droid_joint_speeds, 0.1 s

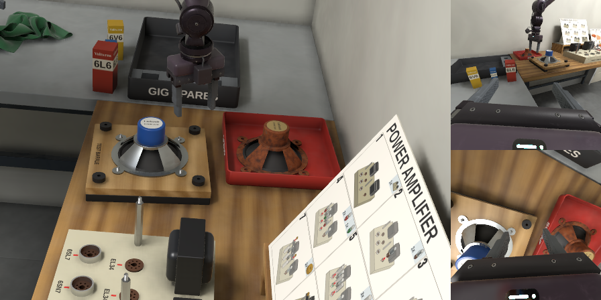R joints 80 25 -118 64 -54 1 -115, 563 -198 103, 7 -1 -100, 93 -36 7, 67. L joints 12 68 -62 67 8 73 -139, 408 350 162, 38 -91 -15, -93 -37 -8, 110. Torso joints 903. Base. Camera -425 -1094 840, 66 53 -53, 67 -73 10

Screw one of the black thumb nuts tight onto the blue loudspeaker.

[-0.07, -0.31, -0.21, -0.53, 0.02, 0.47, -0.68, 0.39, -0.01, 0.01, 0.01, 0.02, 0.01, -0.01, 0.00, 0.00, 0.000, 0.000, 0.000, 0.00]
